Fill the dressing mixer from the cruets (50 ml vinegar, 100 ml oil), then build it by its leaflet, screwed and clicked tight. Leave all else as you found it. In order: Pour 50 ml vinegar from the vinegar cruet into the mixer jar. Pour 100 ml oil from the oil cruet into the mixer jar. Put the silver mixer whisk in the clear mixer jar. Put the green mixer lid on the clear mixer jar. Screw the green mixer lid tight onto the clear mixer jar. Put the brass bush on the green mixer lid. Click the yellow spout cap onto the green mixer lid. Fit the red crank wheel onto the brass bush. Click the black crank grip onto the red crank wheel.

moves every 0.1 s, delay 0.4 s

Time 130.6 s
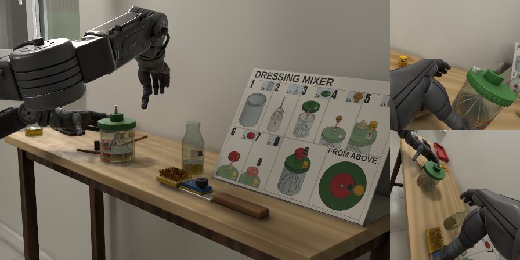C512 R472546542500600509505491599080t513475594i517604595m503604596r489605593l476599576e443521449 L430578617574537444437512423081t512524596i518398596m503398597r489397595l477403578e312592615

hold
hold
hold
hold
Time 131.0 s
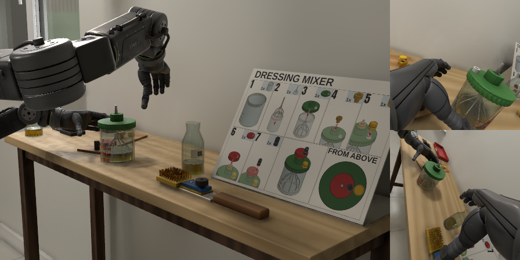C512 R472546542500600509505491599080t513475594i517604595m503604596r489605593l476599576e443521449 L429578617574537444437512423081t512524596i518398596m503398597r489397595l477403578e312592615

hold
hold
Lt500498501i501502502m501500501r500502500
Lt500494504i501506505m501504503r500523505l500506505
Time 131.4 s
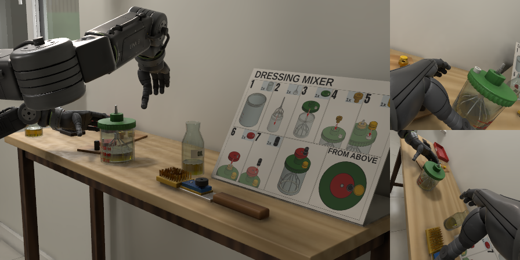C512 R472546542500600509505491599080t513475594i517604595m503604596r489605593l476599576e443521449 L429578618574537444437512423081t512524596i518398596m503398597r489397595l477403578e312592615

Lt501490506i502510507m502509506r501556493l503536511
Lt501489506i502512507m502511507r502563470l505560494
Lt502492504i501508504m501509505r502542460l505555468
Lt500496502r501515469l501528463
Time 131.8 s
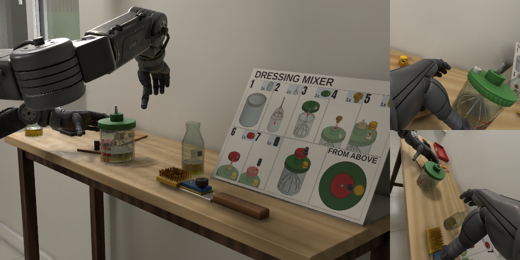C512 R472546542500600509505491599080t513475594i517604595m503604596r489605593l476599576e443521449 L429578618574537444437512423081t512523596i518398597m503398598r489399595l477403578e312592615

Lt499498501l501506478
Lr501501495l501500494
Ll501500497
Lr500500498
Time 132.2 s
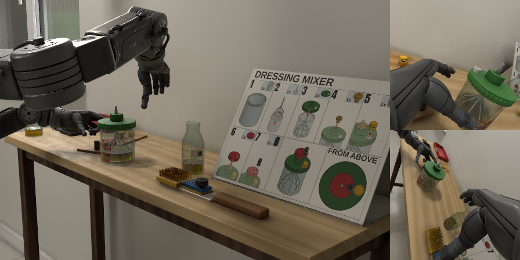C512 R472546542500600509505491599080t513475594i517604595m503604596r489605593l476599576e443521449 L429578618574537444437512423081t514512603i520410604m505409605r491465565l481467565e312592615

Lt500498501i500502501m500502500r500500499l500500498
L500497504503502501500t500492501i500508501m500508500
L501495509506504503500t500489501i500512501m500512500
L503492515510508505500t500488501i500511500m500512500
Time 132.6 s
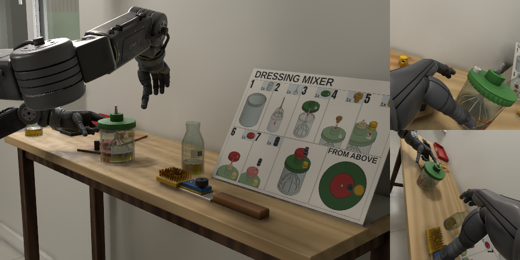C512 R472546542500600509505491599080t513475594i517604595m503604596r489605593l476599576e443521449 L429578618574537444437512423081t513511603i520411605m505410605r492466556l482468552e312592615

L504490521513510507500t500488500i500510499m500512500
L504488524516512508500t500488500i500510500m500512500
L504487526517512508500t500493500i500506500m500508500
L504488527517513508500t500491499i500505500r500500499l501499499
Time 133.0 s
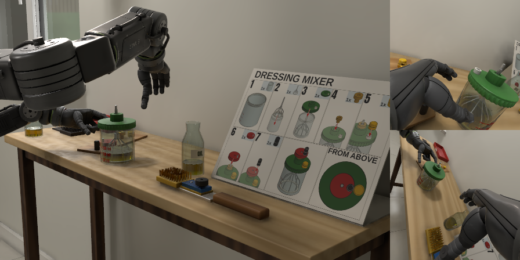C512 R472546542500600509505491599080t513475594i517604595m503604596r489605593l476599576e443521449 L430577619572541444434514426068t513502605i520422606m505420605r492466556l482468551e313591618

L505489527518513508500t499500500i500501500r500500499
L505491526518513508500t500499500i500501500m500502500r500499500
L506493525518513508500t501486498i500509499m500509498r500500499l500500499
L506495525517512509500t500499500i500502500m500502500r500500501l500501500
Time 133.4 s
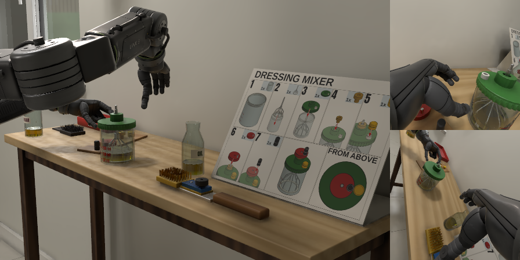C512 R472546542500600509505491599080t513475594i517604595m503604596r489605593l476599576e443521449 L432574629557560444421520441044t513489605i520432605m505433605r492466555l482467550e317576635

L506496525517512509500t500492499i500504499m500504499r500501500
L505497524518513508500t499506501i500497501m500497501r500500501l500500501
L505498524518513508500i500498500
L505499524518513508500
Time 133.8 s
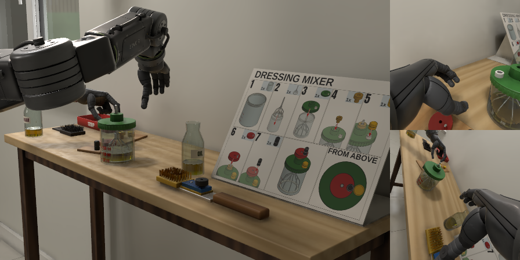C512 R472546542500600509505491599080t513475594i517604595m503604596r489605593l476599576e443521449 L434572638541577451411522459029t513480604i520438605m505438604r492466555l482467549e323566642

L506501524518512508500t500502500
L506503524518512508500
L506505524518513509500
L505506524518513509500
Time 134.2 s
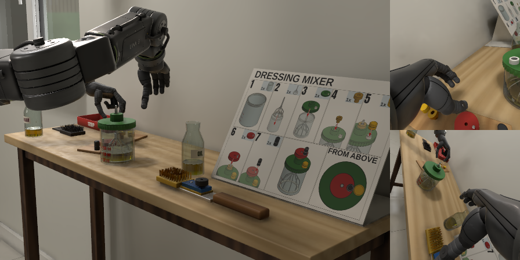C512 R472546542500600509505491599080t513475594i517604595m503604596r489605593l476599576e443521449 L435572646528588461405520476036t512485605i520436605m505436605r492466556l482467550e329560644

L505508523518513508500
L505509522517512508500
L504509521516511507500
L502511515512508505500
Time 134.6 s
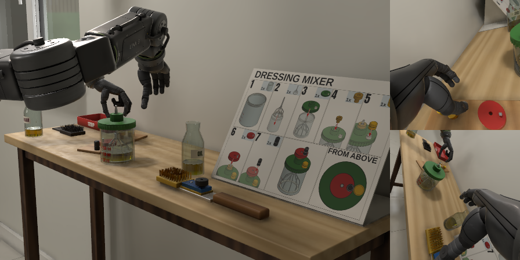C512 R472546542500600509505491599080t513475594i517604595m503604596r489605593l476599576e443521449 L437574656511597480401511497038t512486605i520435605m505435605r492466556l482467550e340552645

L501513509507504503500
L499511504
hold
hold
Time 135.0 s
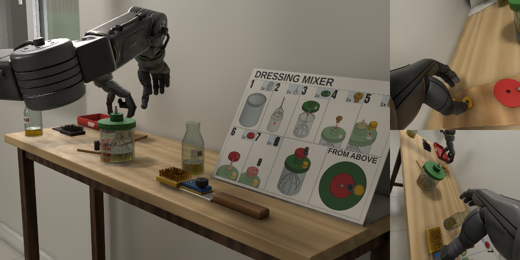C512 R472546542500600509505491599080t513475594i517604595m503604596r489605593l476599576e443521449 L439578663502600496401502511038t512486605i520435605m505435605r492466556l482467550e346547643

hold
hold
hold
hold
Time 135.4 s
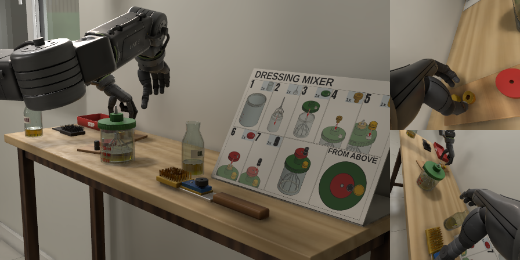C512 R472546542500600509505491599080t513475594i517604595m503604596r489605593l476599576e442521449 L439581665499600500401499513038t512486605i520435605m505435605r492466556l482467550e349547642

hold
hold
hold
hold
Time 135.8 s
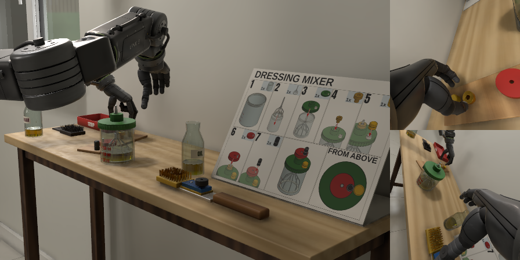C512 R472546542500600509505491599080t513475594i517604595m503604596r489605593l476599576e442521449 L439581665499600500401500513038t512486605i520435605m505435605r492466556l482467550e349547642

hold
hold
hold
hold
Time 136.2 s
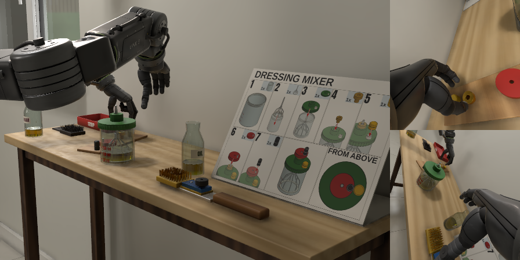C512 R472546542500600509505491599080t513475594i517604595m503604596r489605593l476599576e443521449 L439581665500600500401500513038t512486605i520435605m505435605r492466556l482467550e349547642

hold
hold
hold
hold
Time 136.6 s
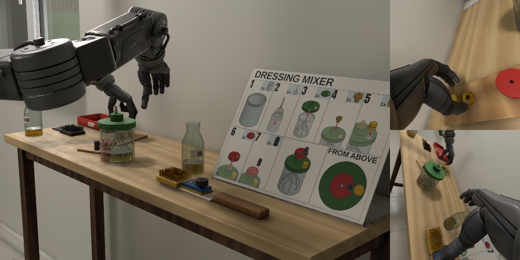C512 R472546542500600509505491599080t513475594i517604595m503604596r489605593l476599576e443521449 L439581665500600500401500513038t512486605i520435605m505435605r492466556l482467550e349547642

hold
hold
hold
hold
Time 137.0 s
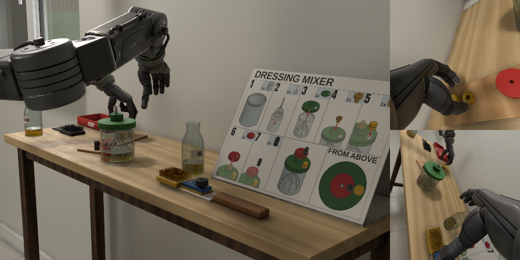C512 R472546542500600509505491599080t513475594i517604595m503604596r489605593l476599576e443521449 L439581665500600500401500513038t512486605i520435605m505435605r492466556l482467550e349547642

hold
hold
hold
hold
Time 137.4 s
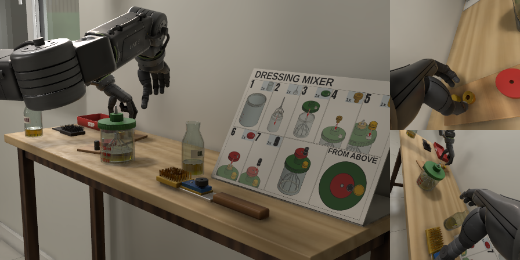C512 R472546542500600509505491599080t513475594i517604595m503604596r489605593l476599576e443521449 L439581665500600500401500513038t512486605i520435605m505435605r492466556l482467550e349547642

hold
hold
L499506500
L499513500501501499500
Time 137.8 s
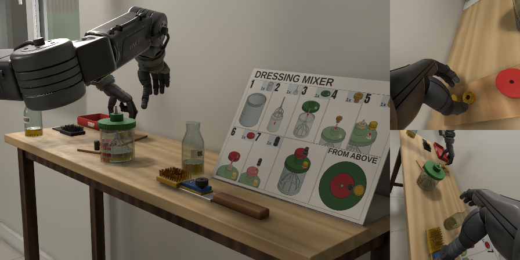C512 R472546542500600509505491599080t513475594i517604595m503604596r489605593l476599576e443521449 L439581665500600500401500513038t512486605i520435605m505435605r492466556l482467550e349547642

L498518500
L498518500
L498515500
L498512500
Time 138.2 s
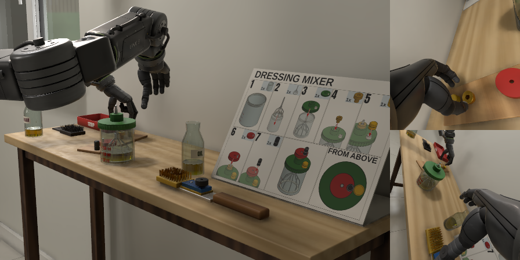C512 R472546542500600509505491599080t513475594i517604595m503604596r489605593l476599576e443521449 L439582665500600500401500513038t512486605i520435605m505435605r492466556l482467550e349547642

L498507500
L499503500
hold
Lt500497500i500502500m500503500
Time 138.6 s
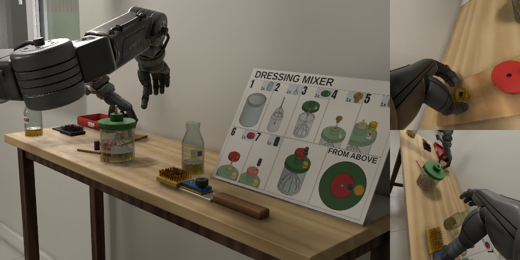C512 R472546542500600509505491599080t513475594i517604595m503604596r489605593l476599576e443521449 L439588665500600500401500514038t512486605i520435605m505435605r492466556l482467550e348550641

Lt500494500i500504500m500505500
Li500504500m500505500
Lt500495500i500504500m500505500
Lt500496500i500504500m500505500
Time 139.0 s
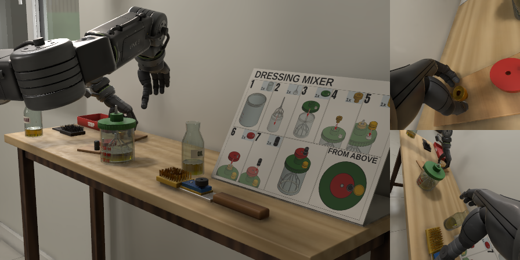C512 R472546542500600509505491599080t513475594i517604595m503604596r489605593l476599576e443521449 L439590665500600501401500514037t512486605i520436605m505436605r492466556l482467550e348551641

Lt500495500i500504500m500505500
Lt501500500i500504500m500505500
Lt500501500i500504500m500505500
Li500504500m500500499
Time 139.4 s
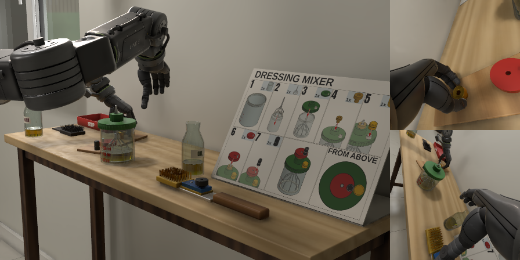C512 R472546542500600509505491599080t513475594i517604595m503604596r489605593l476599576e443521449 L439590665500600501401500514025t512480605i520441605m505442605r492466556l482467550e348551641

Li500504500
Li500505500m500499500
Lt501492498i500502499m500504499r500500499l500500499
Lt501486497i499503499m500507499r500500497l500500498
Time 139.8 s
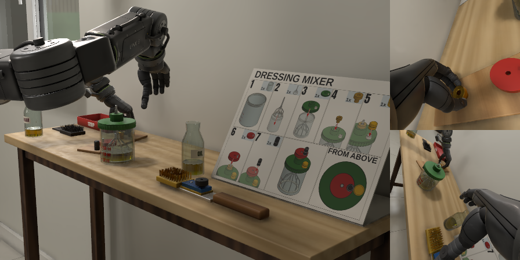C512 R472546542500600509505491599080t513475594i517604595m503604596r489605593l476599576e443521449 L439590665500600501401500514022t513481605i520445605m505447606r492466556l482467550e348551641

Lt501489498i499502499m500505499l501500498
Lt501489498i499504499l501500498
Lt501488497i499506498m500506497r500500498l501500498
Lt501487497r500500498
